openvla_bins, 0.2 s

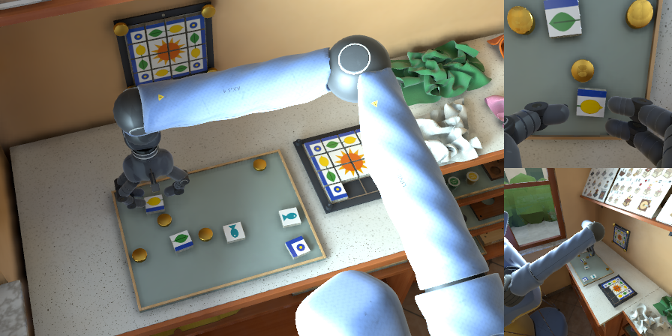R -232 69 1567, -1 59 81, -97 20 -15, 45, tips 0 -34 159, 15 33 160, -15 33 160. Base. Camera 1358, 1 -59 -81

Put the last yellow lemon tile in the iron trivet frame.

125 129 129 127 130 132 75 128 128 128 128 128 128 128 128 128 128 128 128
